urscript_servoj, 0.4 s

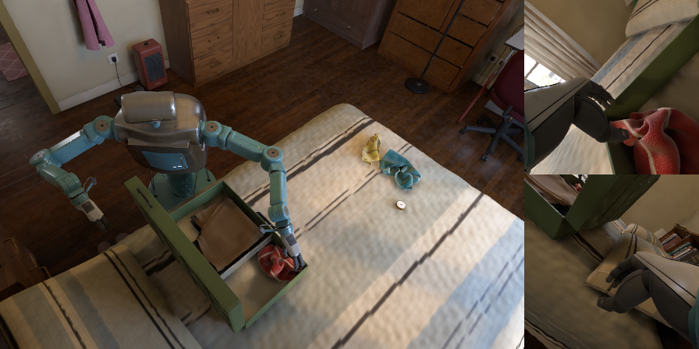R joints 77 58 -44 122 74 -67 10, 571 -185 127, 10 10 -99, 70 70 14, 33, tips 15 22 125, 21 71 126, 4 71 126. L joints 106 71 -82 72 54 -53 47, 690 612 117, 17 11 -98, -80 -57 -20, 58, tips 15 -11 125, 21 -83 126, 4 -83 125. Torso joints 60. Base. Camera 1248 402 1409, -61 5 -79, -1 100 7
servoj([1.3467, 1.0161, -0.7693, 2.1323, 1.2905, -1.1619, 0.1687]) # right
rq_move(166) # right
set_thumb([0.015, 0.022, 0.125]) # right
set_index([0.021, 0.071, 0.126]) # right
set_middle([0.004, 0.071, 0.126]) # right
servoj([1.8523, 1.2395, -1.4236, 1.2514, 0.9444, -0.9248, 0.8250]) # left
rq_move(102) # left
set_thumb([0.015, -0.011, 0.125]) # left
set_index([0.021, -0.083, 0.126]) # left
set_middle([0.004, -0.083, 0.125]) # left
set_torso([0.060])
set_base([0.000, 0.000, 0.0000])

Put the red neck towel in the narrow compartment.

set_thumb([0.015, 0.023, 0.124]) # right
set_middle([0.004, 0.071, 0.125]) # right
servoj([1.8532, 1.1985, -1.4230, 1.1944, 0.9423, -0.9639, 0.8446]) # left
rq_move(101) # left
set_thumb([0.015, -0.010, 0.125]) # left
